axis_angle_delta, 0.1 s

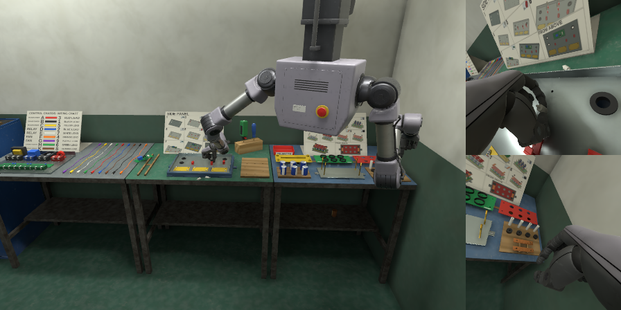R 460 -309 1006, 0 0 -100, 100 0 0, 3, tips 15 33 124, 22 60 126, 5 43 75, -11 40 66, -27 38 60. L 224 719 801, 2 3 -100, -26 -96 -4, 1, tips 14 -35 107, 22 -57 109, 5 -45 63, -12 -43 55, -28 -40 51. Base. Camera -1125 -357 1599, 76 51 -40, 55 -83 -1

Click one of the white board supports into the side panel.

right position: 0.0 -0.1 0.0; gripper: 0.4; thumb: 0.0 0.0 0.0; index: 0.0 0.1 0.0; middle: 0.0 0.0 0.0; ring: 0.0 0.0 0.0; little: 0.0 0.0 0.0
left position: -0.1 -0.1 0.2; rotation: -0.58 0.79 0.21 0.1; thumb: 0.0 0.0 0.0; index: 0.0 0.0 0.0; middle: 0.0 0.0 0.1; ring: 0.0 0.0 0.0; little: 0.0 0.0 0.0
base: 0.0 0.0 0.0
